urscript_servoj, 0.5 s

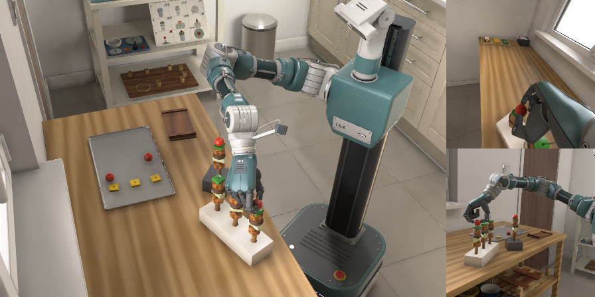R joints 113 36 -102 90 102 -51 42, 604 9 937, -13 33 -94, 94 35 -1, 12, tips 17 28 106, 17 65 108, 6 45 66, -10 41 58, -21 41 53. Torso joints 494. Base. Camera 1335 469 1820, -61 -48 -63, -63 78 2
servoj([1.9697, 0.6197, -1.7772, 1.5790, 1.7768, -0.8928, 0.7368])
rq_move(223)
set_thumb([0.017, 0.028, 0.106])
set_index([0.017, 0.065, 0.108])
set_middle([0.006, 0.045, 0.066])
set_ring([-0.010, 0.041, 0.058])
set_little([-0.021, 0.041, 0.053])
set_torso([0.494])
set_base([0.000, 0.000, 0.0000])

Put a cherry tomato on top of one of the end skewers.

servoj([1.9639, 0.6230, -1.7793, 1.5854, 1.7677, -0.8859, 0.7407])
rq_move(228)
set_thumb([0.016, 0.029, 0.105])
set_index([0.017, 0.063, 0.107])
set_ring([-0.010, 0.042, 0.058])
set_little([-0.021, 0.041, 0.052])
